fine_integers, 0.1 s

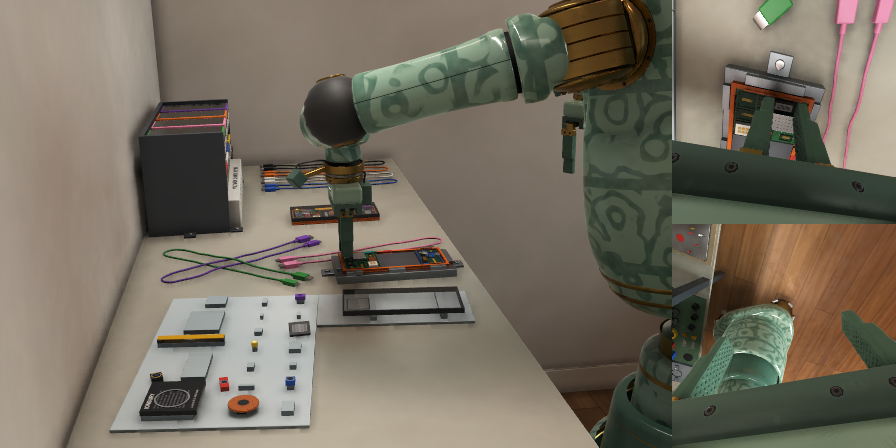R 379 -255 890, -1 0 -100, 0 -100 0, 110. L 526 240 803, 0 0 -100, 82 -57 0, 21. Base. Camera -504 1121 1285, 73 -61 -31, -65 -76 -3
37939,-25464,88968,31407,7,-198,11000,52574,24017,80324,-27822,-14582,-1,2084,0,0,0

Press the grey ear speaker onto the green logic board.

37925,-25464,88992,31405,7,-194,11000,52545,24032,80295,-27851,-14597,-8,0,0,-1,1
